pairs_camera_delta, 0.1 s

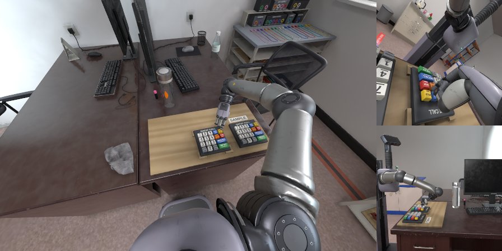R 159 9 602, -6 82 57, -39 51 -77, 0, tips 19 38 68, 14 41 105, 5 36 62, -8 34 56. Base. Camera 573, 0 -57 -82

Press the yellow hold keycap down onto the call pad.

position x=+1 y=+6 z=+14 rotation rx=+0.1 ry=+0.1 rz=-0.1 thumb thumb_x=+0 thumb_y=+0 thumb_z=+0 index index_x=+0 index_y=-1 index_z=+0 middle middle_x=+0 middle_y=+0 middle_z=+0 ring ring_x=+0 ring_y=+0 ring_z=+0 | base forward=+0 left=+0 turn_left=+0.0
